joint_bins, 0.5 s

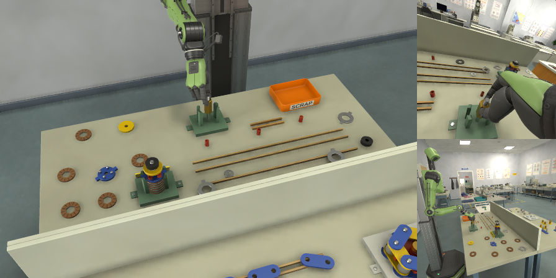R joints -16 7 113 -56 35, 418 -184 916, 14 24 -96, 90 -43 2, 8, tips 15 31 124, 15 64 125, 7 45 63, -10 43 55. Torso joints 882. Base. Camera 1375 -412 1749, -67 16 -72, 24 97 -1

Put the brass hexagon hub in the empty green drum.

130 126 98 156 125 0 128 128 128 128 128 128 128 128 128 128 128 128 128 128 128 128
